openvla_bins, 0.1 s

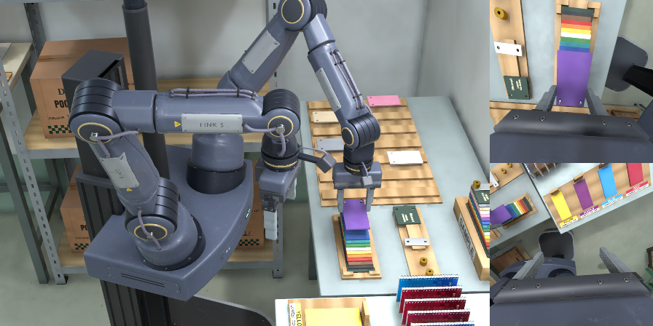R 69 94 1286, 4 79 61, -34 58 -74, 110. L 269 106 1663, 3 80 60, -100 3 2, 57. Base. Camera 1170, -4 -79 -61

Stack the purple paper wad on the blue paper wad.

128 128 128 128 128 128 255 128 132 131 128 128 128 109 128 128 128
